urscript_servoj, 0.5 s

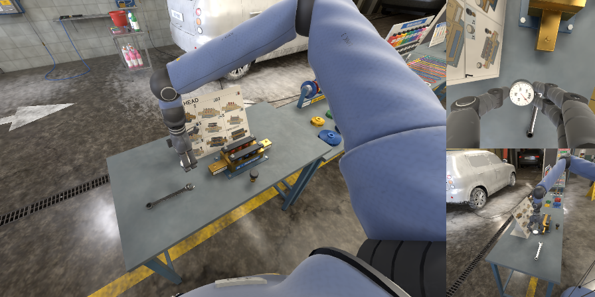R joints 107 18 -115 115 -66 7 -16, 643 13 107, 0 0 -100, -94 -34 0, 41, tips 0 -32 176, 15 31 178, -15 32 178. Torso joints 719. Base. Head -15 46. Camera 135 -24 695, 67 -18 -72, -26 -97 0
servoj([1.8753, 0.3202, -1.9993, 2.0009, -1.1540, 0.1223, -0.2770])
rq_move(187)
set_thumb([0.000, -0.032, 0.176])
set_index([0.015, 0.031, 0.178])
set_middle([-0.015, 0.032, 0.178])
set_torso([0.719])
set_base([0.000, 0.000, 0.0000])
set_head([-0.2608, 0.8055])

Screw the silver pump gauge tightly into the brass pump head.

servoj([1.9156, 0.5096, -2.0557, 2.1064, -1.1602, 0.1006, -0.3785])
rq_move(212)
set_thumb([0.000, -0.018, 0.172])
set_index([0.015, 0.019, 0.175])
set_middle([-0.015, 0.020, 0.175])
set_base([0.000, 0.000, -0.0003])
